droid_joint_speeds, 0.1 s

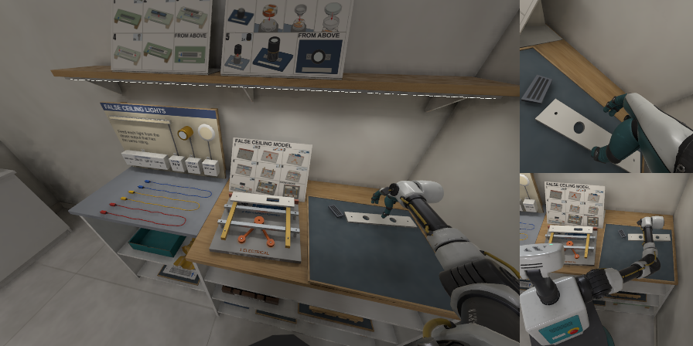R joints 15 62 64 60 -53 1, 432 -703 890, 1 2 -100, 92 -40 0, 69, tips 15 5 124, 24 89 126, 6 89 126, -10 40 66, -21 39 60. Torso joints 353. Base. Camera 91 -34 1469, 77 -25 -59, -30 -95 1

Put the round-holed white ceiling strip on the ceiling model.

[0.31, -0.18, -0.49, -0.04, 0.06, -0.44, 0.28, 0.000, 0.000, 0.000, 0.000, 0.000, 0.000, 0.000, 0.000, 0.000, 0.000, 0.000, 0.000, 0.000, 0.000, 0.000, 0.000, 0.000, 0.000, 0.00]
